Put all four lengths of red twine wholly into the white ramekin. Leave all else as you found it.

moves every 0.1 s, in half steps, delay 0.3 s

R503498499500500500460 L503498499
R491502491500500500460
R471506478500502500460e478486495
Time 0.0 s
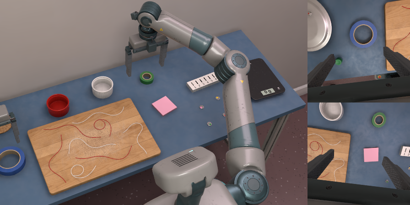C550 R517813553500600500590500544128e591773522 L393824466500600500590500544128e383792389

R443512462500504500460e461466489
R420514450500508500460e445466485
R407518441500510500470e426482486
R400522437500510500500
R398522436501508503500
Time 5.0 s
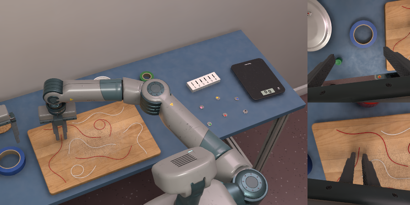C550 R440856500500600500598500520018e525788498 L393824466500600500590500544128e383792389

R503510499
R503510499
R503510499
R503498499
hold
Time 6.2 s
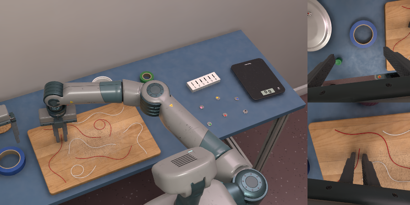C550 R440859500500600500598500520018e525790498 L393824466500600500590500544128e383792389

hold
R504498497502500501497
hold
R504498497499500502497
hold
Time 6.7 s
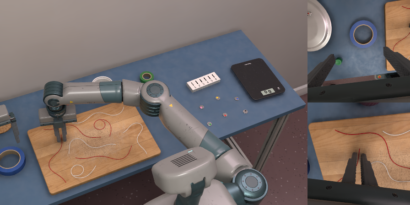C550 R440859500500600500598500520006e525790498 L393824466500600500590500544128e383792389

R504494502
R507468508502500501500
R511436522505500503500
R519410541508500506500
R530404560511502510500
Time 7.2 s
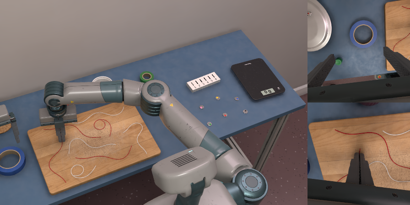C550 R440859500500600500598500520001e525790499 L393824466500600500590500544128e383792389

R536402575514502512500
R538402583514502512500
R539404586515500510500
R542408589515500510500
R543410592514500512500
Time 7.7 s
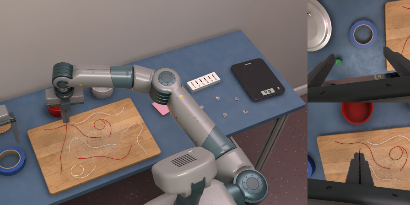C550 R445839512493599508598505520001e533780503 L393824466500600500590500544128e383792389

R545414595514500512500
R548418599514500512500
R550422600515500510500
R550428603515500510500
R550430603513500509500
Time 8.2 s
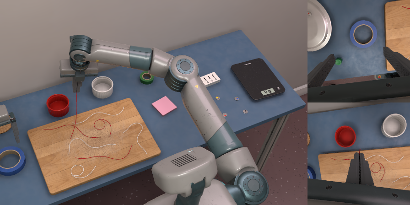C550 R453819533485597519597511521001e546769508 L393824466500600500590500544128e383792389

R550438600513500509500
R548444595512500508500
R544452584512500508500
R538458574510500507500
R531466561509500505500
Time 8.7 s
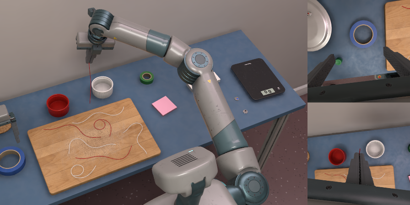C550 R464804556478593528596516522001e557763511 L393824466500600500590500544128e383792389

R526472550507500504500
R520478535505500503500
R517484524
R511490514504500502500
hold
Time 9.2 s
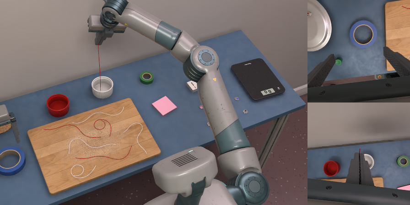C550 R471796572474590534595519524001e562761512 L393824466500600500590500544128e383792389

hold
hold
hold
hold
hold
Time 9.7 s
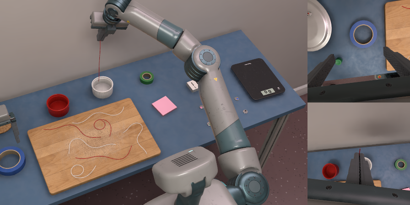C550 R472794574473590535595519524001e562761512 L393824466500600500590500544128e383792389

hold
hold
hold
R497516480498504504500
R493534465495508504500
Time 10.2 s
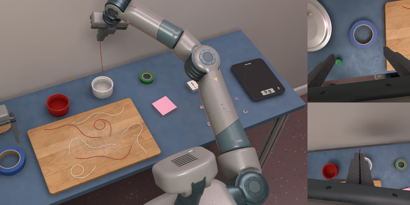C550 R472794574473590535595519524001e563761512 L393824466500600500590500544128e383792389

R501554467
R514564482
R518574500
R513578514499500502500
R501586523
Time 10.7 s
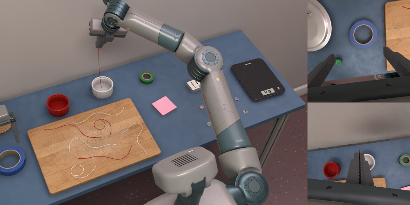C550 R471801570473590535596521520001e565763514 L393824466500600500590500544128e383792389

R493586530
R487588529496500495500
R485586524492500494500
R487586511487500491500
R494584499486500488500
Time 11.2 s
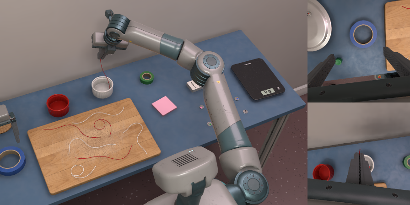C550 R472820574472590534595522520001e569773518 L393824466500600500590500544128e383792389

R503580486486500488500
R512574477486500488500
R519568472482500486500
R522562471481500484500
R520562474486500488500
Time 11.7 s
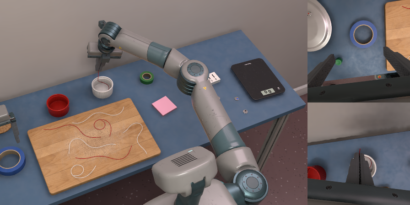C550 R469840575480595524597516518001e558783517 L393824466500600500590500544128e383792389

R521564482492500494500
R530558482
R533544479
R521526473
R503510472
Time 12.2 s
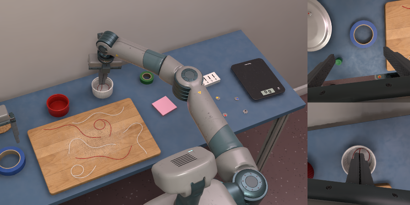C550 R473855570488598514598509517001e555790517 L392824466500600500590500544128e383792389

R493500478
hold
hold
hold
R504494500500500500516
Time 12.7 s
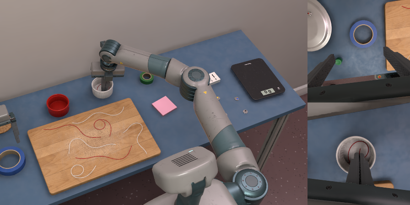C550 R476860565488598514598509517001e561793519 L393824466500600500590500544128e383792389

R503488499
R501470498
R503450495
R506426480498502499500
R511416461496506498500
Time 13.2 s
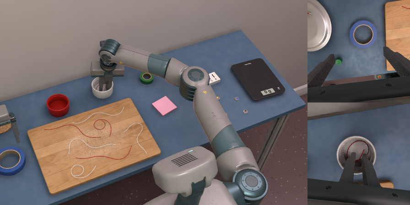C550 R476859566489598514598509517017e561793519 L393824466500600500590500544128e383792389

R516432430495510497500
R522464401492514494500
R525490382490516493500
R527502379488516492500
R525508378488516494500e516494504
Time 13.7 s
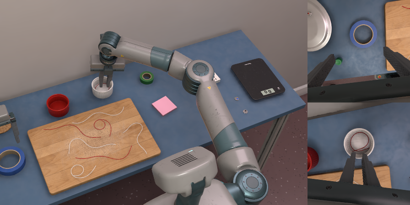C550 R477844557490599513599508513017e563785519 L393824466500600500590500544128e383792389

R525512378488516494500
R526516381488516494500
R524518384488516494500
R521516403489512494500
R515512427490510497500
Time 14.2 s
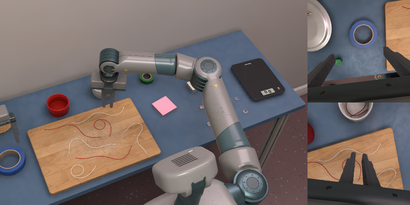C550 R482845530497600506600503500017e569782520 L393824466500600500590500544128e383792389

R510508458
R506502480
R504500493498500499500
hold
hold
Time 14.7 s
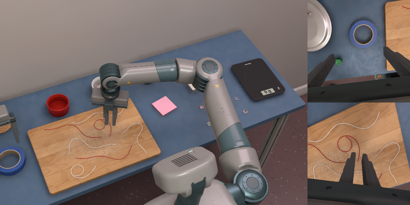C550 R486848513500600501600500491017e571783521 L393824466500600500590500544128e383792389

hold
hold
R504514493
R504530488
R504546484500502500500
R504550484
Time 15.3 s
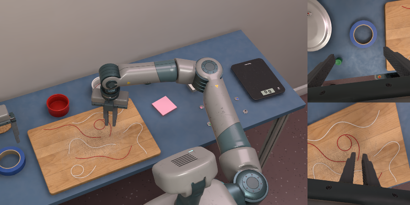C550 R486848513500600500600500492017e570783521 L393824466500600500590500544128e383792389

R504542488
R504530493
hold
R503506499
hold
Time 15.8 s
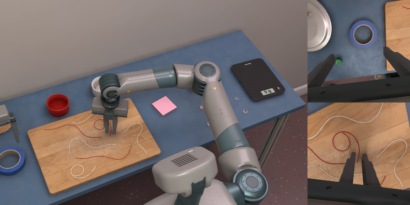C550 R486858510500600500600500491017e570788521 L393824466500600500590500544128e383792389

hold
R503502499500500500497
hold
R503502499500500500497
hold
R503502499500500500497
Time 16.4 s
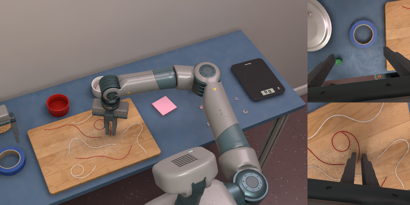C550 R486859510500600500600500491014e570789522 L393824466500600500590500544128e383792389

hold
R503502499500500500497
hold
hold
hold
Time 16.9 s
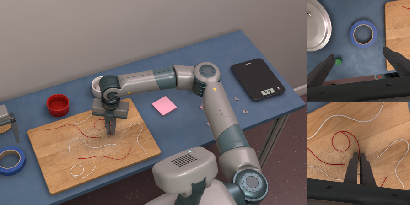C550 R486859510500600500600500491001e570789522 L393824466500600500590500544128e383792389

R503484504
R500454509502500501500
R496422521504500505500
R493404535508500506500
R489396551510500507500
R487396561510502507500e501442489
R487396565509502509500
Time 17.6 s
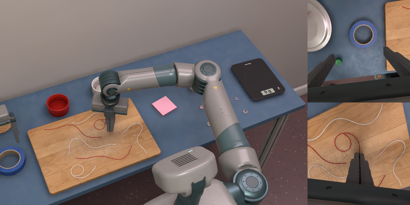C550 R485853512499600501600501491001e571786521 L393824466500600500590500544128e383792389

R485398569511500510500
R486400571511500510500
R484402575512500508500
R485406578512500508500
R484408579512500508500
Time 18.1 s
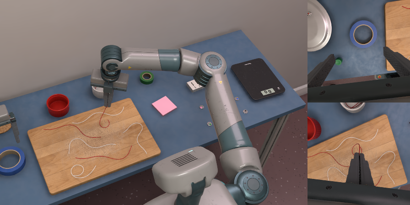C550 R482830525493599508599508490001e572773519 L393824466500600500590500544128e383792389

R485416578512500508500
R485422576512500508500
R486434570510500507500
R490444562510500507500
R491454552508500506500
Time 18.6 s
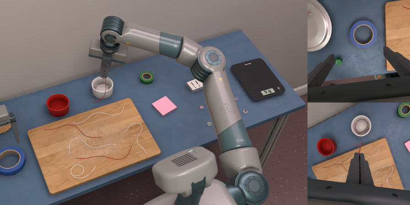C550 R478809543487598515599515491001e568764515 L393824466500600500590500544128e383792389

R493462544507500504500
R496470534505500503500
R499478524505500503500
R501486516
hold
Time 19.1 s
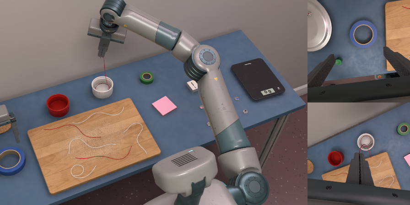C550 R475797557482596520598520492001e561759512 L393824466500600500590500544128e383792389

R502496501
hold
hold
hold
hold
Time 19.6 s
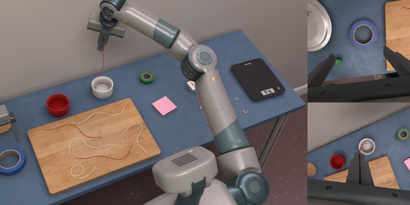C550 R474794561481596522598521493001e559758510 L393824466500600500590500544128e383792389

hold
hold
hold
hold
hold
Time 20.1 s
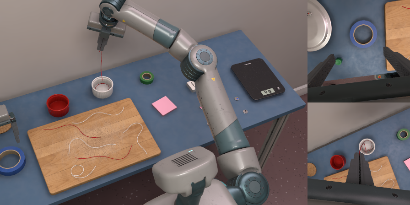C550 R474794560481596523598521493001e559758510 L393824466500600500590500544128e383792389

hold
hold
R497518514502502501500
R493540530503504504500
R496564529502504501500
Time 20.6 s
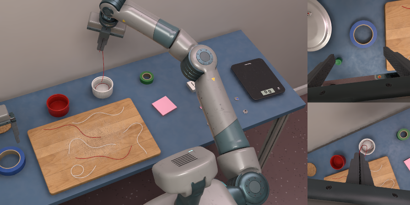C550 R474794560481596523598521493001e559758510 L393824466500600500590500544128e383792389

R502576517498502499500
R504580493
R499578475
R494576459
R493576453
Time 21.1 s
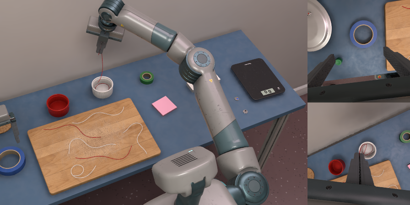C550 R472804565481595523597521491001e559764512 L393824466500600500590500544128e383792389

R492578460498500499500
R494578472496500498500
R496580491493500496500
R497580505492500494500
R502578519490500493500
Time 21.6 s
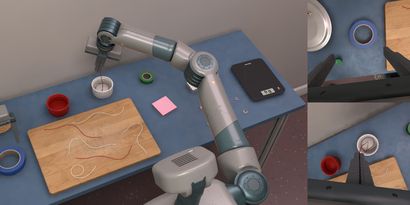C550 R471822558482596523597521491001e563772517 L393824466500600500590500544128e383792389

R509574530492500494500
R517570533494500495500
R523566534494500495500
R526564527
R528562519
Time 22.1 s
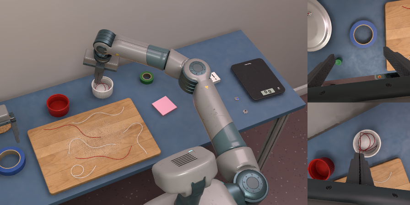C550 R470840559486598517598515490001e559782517 L393824466500600500590500544128e383792389

R527556509500500500500
R523546503
R512528511
R503514520
R499504520
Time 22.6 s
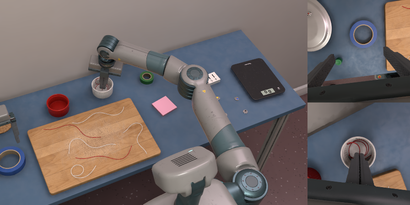C550 R475855565489598514599513489001e560791519 L393824466500600500590500544128e383792389

hold
R502498501
hold
hold
R503494499500500500516
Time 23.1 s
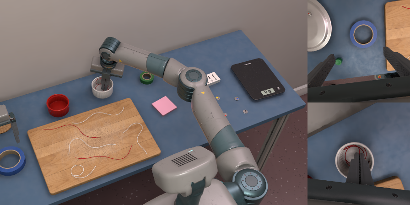C550 R476860569489598514599513489001e559794518 L392824466500600500590500544128e383792389

R503488499
R502466496
R503442495500502500500
R503420481500510500500
R505416464498520499500
R504436444496530498500
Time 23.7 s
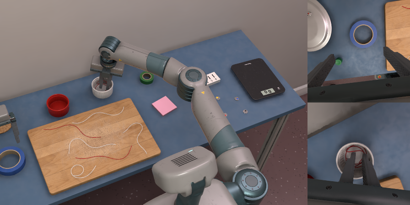C550 R476857569489598514599512489017e559792518 L393824466500600500590500544128e383792389

R506468431495538497500
R506492424493542496500
R506498422493544496500
R505500421492544498500e499490497
R505500421494544499500
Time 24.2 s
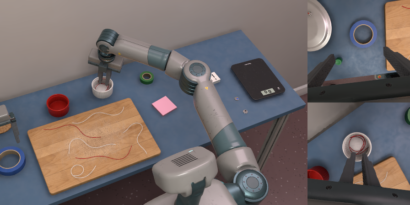C550 R476843560492599514596511473017e560783518 L393824466500600500590500544128e383792389

R505502421494544499500
R504504419492544498500
R503506420491544500500
R503506420493544501500
R505508421493544501500
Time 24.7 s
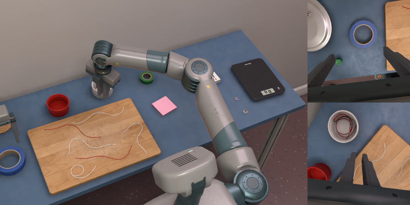C550 R476843543498599511581508441017e561781518 L393824466500600500590500544128e383792389

R503508420493544501500
R503508420492544503500
R501508420492544503500
R502508422492544503500
R503506425493542501500
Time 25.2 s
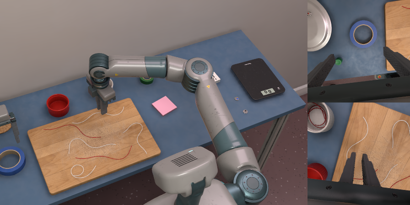C550 R477845525501600506556505417017e561781518 L393824466500600500590500544128e383792389

R502506436495536502500
R502504449496526503500
R502502470496516503500
hold
hold
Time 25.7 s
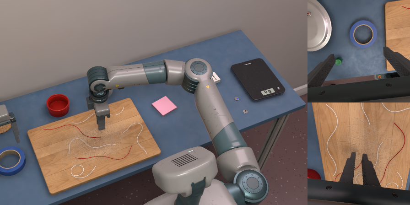C550 R476847508501600501526501403017e561781518 L393824466500600500590500544128e383792389

R503498499500500500500
hold
R501500498
R492514498
R479530496500502500500
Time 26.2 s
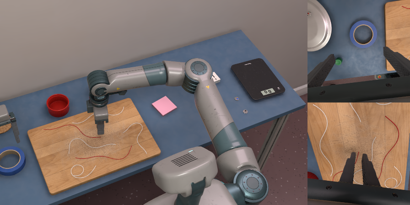C550 R476848504500600500519500402017e561782518 L393824466500600500590500544128e383792389

R471544494500504500500
R471550494
R481544497
R492532498500502500500
R500514500
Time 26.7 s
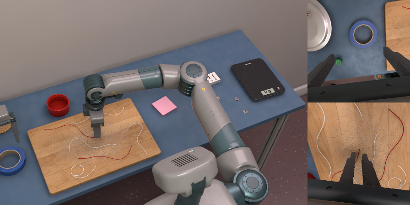C550 R472854504500600500517500401017e557784517 L393824466500600500590500544128e383792389

hold
hold
hold
R503500499500500500497
hold
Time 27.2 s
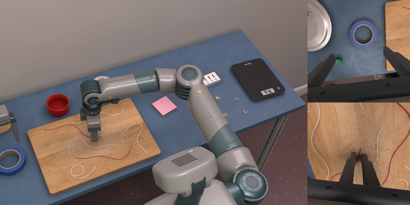C550 R470859504500600500516500401017e554788516 L393824466500600500590500544128e383792389

R501500498500500500497
hold
R501500498499500502497
hold
R503500499500500500497
hold
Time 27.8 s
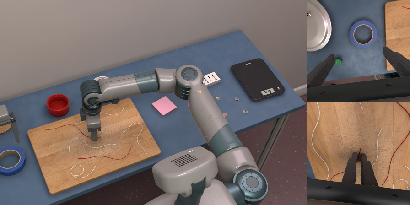C550 R470859504501600500516500401011e554788516 L393824466500600500590500544128e383792389

hold
hold
R503482504502498501500
R504450513504496502500
R506416532507492504500
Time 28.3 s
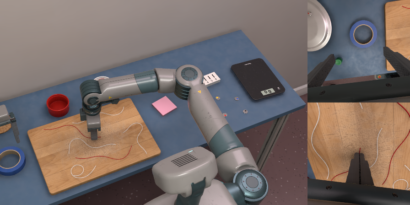C550 R470859504500600500516500401001e554788516 L393824466500600500590500544128e383792389

R511398553511490506500
R513394570513486505500
R514394582513484505500
R511394587515484506500
R514398591515484506500
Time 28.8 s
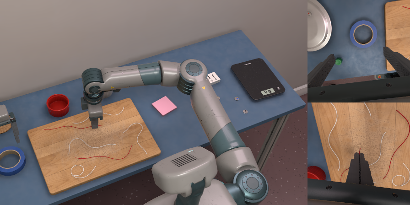C550 R471845510498600505521505402001e557781516 L393824466500600500590500544128e383792389

R515402593515484506500
R517404597514484507500
R518408600516484508500
R518412604516484508500
R518418604514486507500
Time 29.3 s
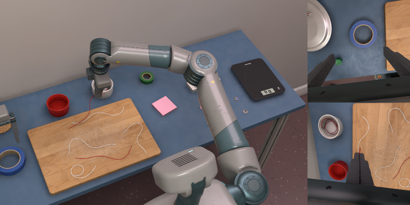C550 R473822531493599515533516407001e562769516 L393824466500600500590500544128e383792389

R518426600512486506500
R518434591512488506500
R516444583512490506500
R515454571511492506500
R513464558508492506500
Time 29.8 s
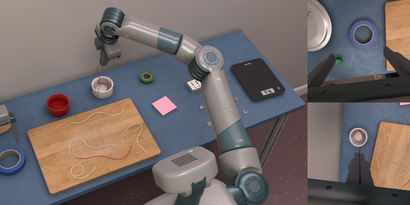C550 R477804554485596523543527414001e566762514 L393824466500600500590500544128e383792389

R511470544
R508478531505496503500
R506486519
hold
hold
